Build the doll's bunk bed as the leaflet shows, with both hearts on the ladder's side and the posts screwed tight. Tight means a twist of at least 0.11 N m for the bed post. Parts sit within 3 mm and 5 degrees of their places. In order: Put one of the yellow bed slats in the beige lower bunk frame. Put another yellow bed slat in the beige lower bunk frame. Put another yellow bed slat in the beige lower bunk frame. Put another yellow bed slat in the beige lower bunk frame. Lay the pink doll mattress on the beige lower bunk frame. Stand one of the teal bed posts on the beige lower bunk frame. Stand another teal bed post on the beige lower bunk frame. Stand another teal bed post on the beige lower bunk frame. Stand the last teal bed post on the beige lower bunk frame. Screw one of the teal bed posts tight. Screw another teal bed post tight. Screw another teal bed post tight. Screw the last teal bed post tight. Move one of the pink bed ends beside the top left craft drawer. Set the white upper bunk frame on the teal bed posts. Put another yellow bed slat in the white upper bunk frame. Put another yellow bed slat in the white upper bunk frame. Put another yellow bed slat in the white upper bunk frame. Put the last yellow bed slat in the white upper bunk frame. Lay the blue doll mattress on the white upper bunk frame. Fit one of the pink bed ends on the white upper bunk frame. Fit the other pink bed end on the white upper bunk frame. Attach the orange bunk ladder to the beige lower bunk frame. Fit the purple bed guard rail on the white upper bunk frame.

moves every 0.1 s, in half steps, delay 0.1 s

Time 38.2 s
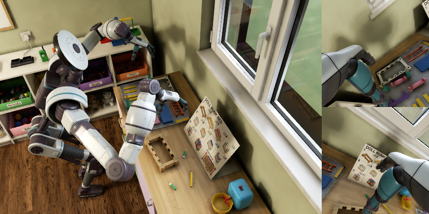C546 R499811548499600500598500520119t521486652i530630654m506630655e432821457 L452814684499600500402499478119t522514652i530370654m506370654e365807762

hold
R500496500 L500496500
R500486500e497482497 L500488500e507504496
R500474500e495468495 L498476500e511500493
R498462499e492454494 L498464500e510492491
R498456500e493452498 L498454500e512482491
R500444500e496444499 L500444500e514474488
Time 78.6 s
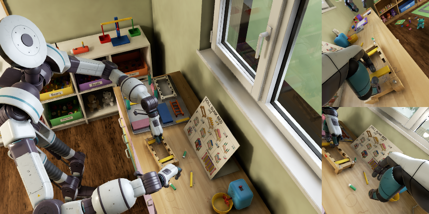C546 R494842450511599513567483572040t522527653i534588654m509588654e366802393 L473879548498600499455500590006t524462633i527425635m509445579e391820658

L500518500514500509500
L501516498514500507500
L501516496514500507500
L501516498514500507500
L500512500512500505500
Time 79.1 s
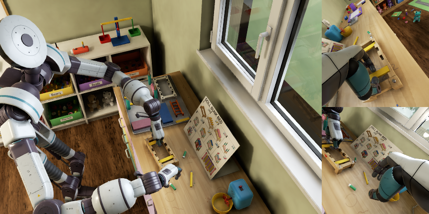C546 R494842450511599513567483572040t522527653i534588654m509588654e366802393 L473883548491599510456487589006t524462633i527425636m509445579e397820653

L500506500509500502500
L500504500504500501500
hold
hold
L500504502500500500500t500497499i500503499
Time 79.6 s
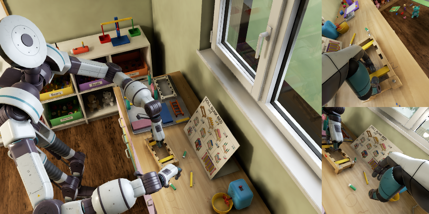C546 R494842450511599513567483572040t522527653i534588654m509588654e366802393 L473884548489598516456481588006t524462633i527425636m509445579e399819650

Lt499500500i500501500
Lt500501500i500499500
hold
Lt500502500i500498499
Lt500503501i500498500
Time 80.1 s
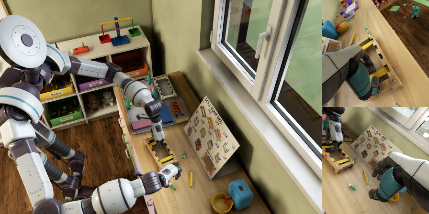C546 R494842450511599513567483572040t522527653i534588654m509588654e366802393 L473884548489598516456481588007t525462632i527424636m509445579e399819650

L498502500t500505501i500496500
Lt500506501
Lt500506501
Lt500505501
L499496504500498500500
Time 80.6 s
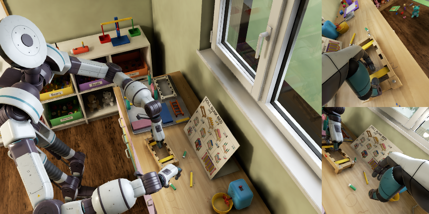C546 R494842449511599513567483572040t522527653i534588654m509588654e366802393 L473884548489598516456481588013t525466632i527420636m509445579e399819650

L498482507500496500500t500504502
L494468518500486500500e495484524
L491460529500474500500t500498501i500499500m500501504
L484462545502460501500t500496500m500500507
L477468559505448503500t499495500i499499500m500500510
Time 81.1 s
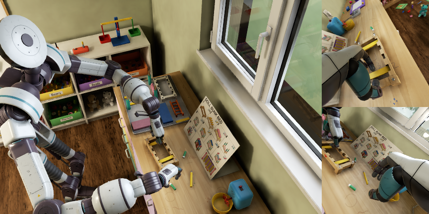C546 R494842450511599513567483572040t522527653i534588654m509588654e366802393 L472878552487598515446480582015t524469634i527420636m509446581e398817654

L473472568505440505500m500500508
L472474573505436505500t500498500m500500506
L470476573505436505500m500500504
L470476573505436505500
L470476571503436505500e463488542
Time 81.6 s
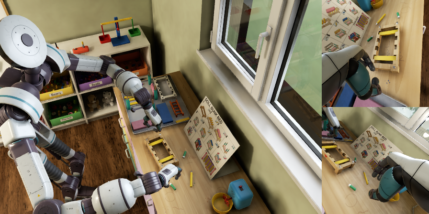C546 R494842450511599513567483572040t522527653i534588654m509588654e366802393 L464871569477597509413476542011t524464634i526419636m509446592e388816666

L470476573504434507500
L470476573504434507500
L468478574504436507500
L470476573501436506500
L468476574502436508500
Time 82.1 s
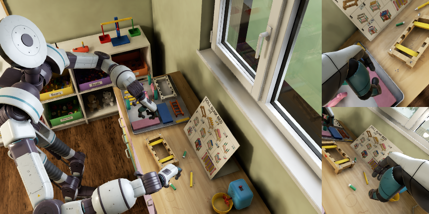C546 R494842450511599513567483572040t522527653i534588654m509588654e366802393 L456864586471596496405471489011t524464634i526419636m509446593e378813676

L468476574500436508500e467482533
L467476574500436508500e467478533
L467482574499436506500e463480534
L465494574498436507500e458484531
L465508574498436507500e454486530
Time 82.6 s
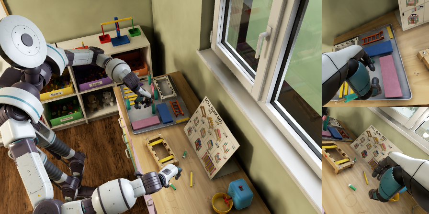C546 R494842450511599513567483572040t522527653i534588654m509588654e366802393 L448859604475594479427467441011t524464634i526419636m509446593e368809685

L465520574498436507500e451486528
L464532573496436507500
L463540575495436505500
L465540574495436503500
L465540574497436503500
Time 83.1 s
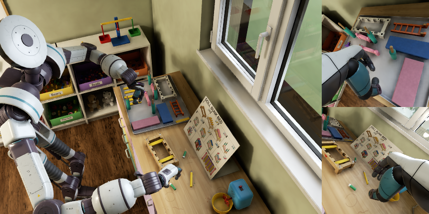C546 R494842450511599513567483572040t522527653i534588654m509588654e366802393 L440865622488592463470461413011t524464634i526419636m509446593e354805693

L466540570497438503500
L469536565496442501500e454474523
L474530554496454501500
L480518538498468500500
L489512521498482500500
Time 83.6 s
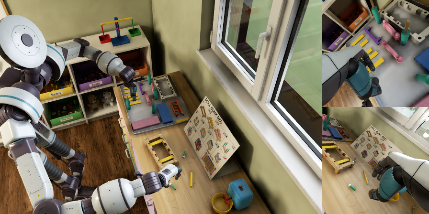C546 R494842450511599513567483572040t522527653i534588654m509588654e366802393 L433873637507591458514458411011t524464634i526419636m509446593e341799699

L496504509500492500500
hold
hold
hold
L500502500t500502500i500498500
Lt500506500i499495500
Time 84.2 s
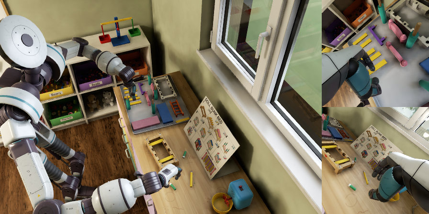C546 R494842450511599513567483572040t522527653i534588654m509588654e366802393 L432874639509590458519457412011t524464634i526419636m509446593e339798700

L500502500t500509500i499492499
L500502500t500511502i499490500
Lt497511506i498489506
hold
hold
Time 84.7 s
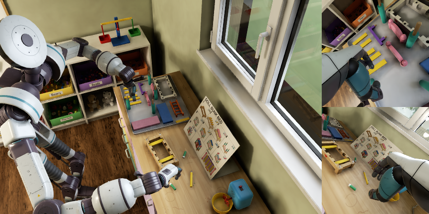C546 R494842450511599513567483572040t522527653i534588654m509588654e366802393 L432874639509590458519457411029t524476636i524407637m509446593e339799699

L500502500
Lt500500501
L500504500502500501500
L500514498509500504500t502500500
L501528496518500506500
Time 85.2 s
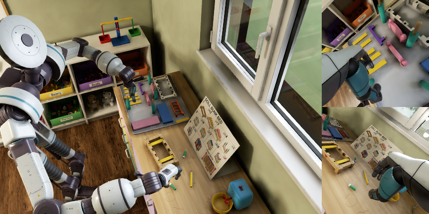C546 R494842450511599513567483572040t522527653i534588654m509588654e366802393 L432875639509591459519458411035t521480640i523403641m509446593e339799699

L502542491524500506500
L502546491526500506500
L500542492521500503500
L501532494515500503500
L499520496
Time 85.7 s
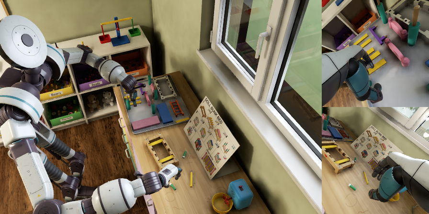C546 R494842450511599513567483572040t522527653i534588654m509588654e366802393 L432884638504597475520475405035t523480640i523403641m509446593e345810692

L501512498
L507506496
L517504492
L525504486
L531504482i500499501
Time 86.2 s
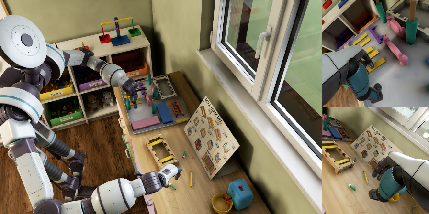C546 R493842450511599513567483572040t522527653i534588654m509588654e366802393 L433887638503598479521478405035t523480640i523404641m509446593e347814689

L530504480
L528502479
L525502477
L523500478500500500500i500499501
L516494482502500500500
